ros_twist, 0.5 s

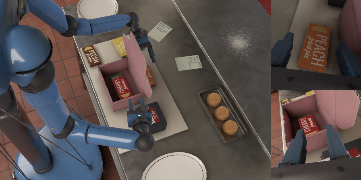R 410 -202 170, 22 91 -36, 97 -24 0, 37. L 557 29 82, 1 -87 -50, -100 -1 0, 78. Base. Camera 141 -752 1327, 22 45 -86, 93 -37 4

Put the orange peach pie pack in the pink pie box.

right_twist: {linear: {x: 0.000, y: 0.000, z: 0.000}, angular: {x: 0.00, y: 0.00, z: 0.00}}
right_gripper: {position: 0.037}
left_twist: {linear: {x: -0.011, y: -0.064, z: -0.090}, angular: {x: -0.01, y: 0.00, z: -0.14}}
left_gripper: {position: 0.078}
cmd_vel: {linear: {x: 0.000, y: 0.000}, angular: {z: 0.000}}
